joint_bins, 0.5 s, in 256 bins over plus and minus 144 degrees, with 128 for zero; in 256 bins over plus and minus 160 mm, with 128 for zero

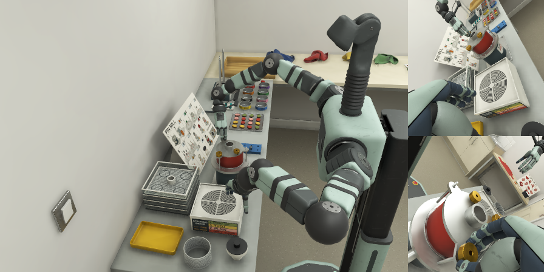R joints 115 33 11 68 -16 -66 -111, 524 -294 214, 1 0 -100, -22 97 0, 19, tips 14 22 104, 20 54 105, 5 52 105, -9 36 47. L joints 133 73 54 132 48 -12 -85, 387 200 294, 0 0 -100, -50 87 0, 81, tips 13 11 103, 18 -89 104, 3 -90 105, -11 -90 102. Torso joints 819. Base. Camera 290 1048 1118, 20 -81 -55, -98 -20 -5

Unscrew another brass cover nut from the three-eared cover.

118 114 120 108 110 103 102 13 127 128 129 128 127 129 128 128 128 128 128 128 128 128 128 128 128 128 128 255 128 128 128 128 128 128 128 128 128 128 128 128 127 128 128 128
